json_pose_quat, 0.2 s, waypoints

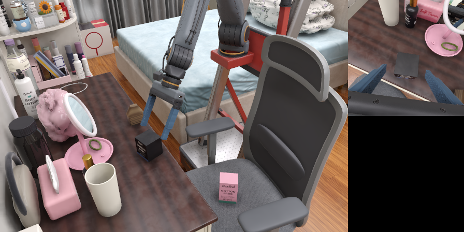R 652 327 869, 52 16 -84, 27 -96 -1, 108. Camera 921 1119 1502, -33 -75 -57, -89 44 -6
{"arm": {"position": [0.652, 0.327, 0.869], "rotation": [0.043, -0.951, -0.131, -0.278], "gripper": 0.108}}

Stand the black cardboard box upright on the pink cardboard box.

{"arm": {"position": [0.685, 0.333, 0.813], "rotation": [0.045, -0.950, -0.134, -0.280]}}
